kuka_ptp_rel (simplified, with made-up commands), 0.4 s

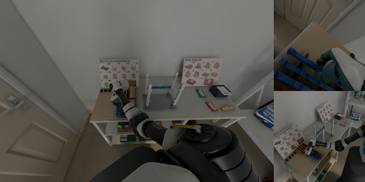R joints 36 -2 66 21 -89 -57, 560 -163 53, -10 -17 -98, 49 85 -19, 7, tips 15 36 124, 23 58 126, 7 58 126, -10 40 61, -21 40 55. Torso joints 457. Base. Camera 62 -46 712, 59 -37 -71, -53 -85 0

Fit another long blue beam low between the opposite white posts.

PTP_REL {A1 -4.59, A2 -1.20, A3 17.18, A4 -3.86, A5 -9.76, A6 9.97}
GRIP(0.0)
SET_thumb({thumb_x -0.7, thumb_y -1.0, thumb_z 0.6})
SET_ring({ring_x 0.2, ring_y 1.1, ring_z -2.6})
SET_little({little_x -0.6, little_y 0.6, little_z -2.3})
